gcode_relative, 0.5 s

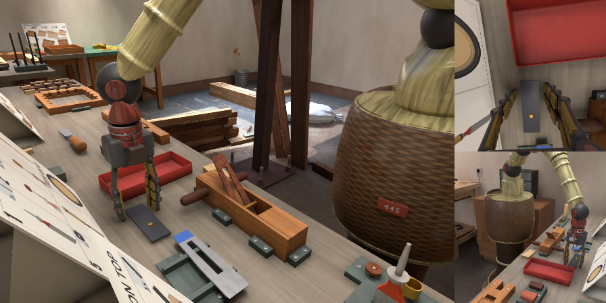R 543 -456 801, 0 1 -100, -98 19 1, 62. Camera 852 52 1209, -70 -57 -43, -63 78 2

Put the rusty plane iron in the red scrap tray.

G91 G1 X-7.5 Y9.6 Z37.2 A-2.5 B0.6 C0.0 S62.5
